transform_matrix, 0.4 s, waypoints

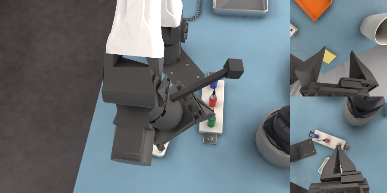R 97 -102 905, -49 8 -87, 16 99 0, 4. L 397 296 959, -3 2 -100, 0 100 2, 75. Camera 334 140 1470, -24 -50 -83, -85 52 -7
right matrix: -0.857 0.158 -0.490 0.097 0.135 0.987 0.081 -0.102 0.496 0.003 -0.868 0.905; gripper: 0.004
left matrix: -1.000 -0.002 -0.031 0.397 -0.003 1.000 0.021 0.296 0.031 0.021 -0.999 0.959; gripper: 0.075

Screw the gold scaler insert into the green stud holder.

right matrix: -0.837 0.267 -0.478 0.097 0.229 0.964 0.137 -0.103 0.497 0.005 -0.868 0.905; gripper: 0.000
left matrix: -1.000 -0.001 -0.031 0.397 -0.002 1.000 0.020 0.296 0.031 0.020 -0.999 0.959
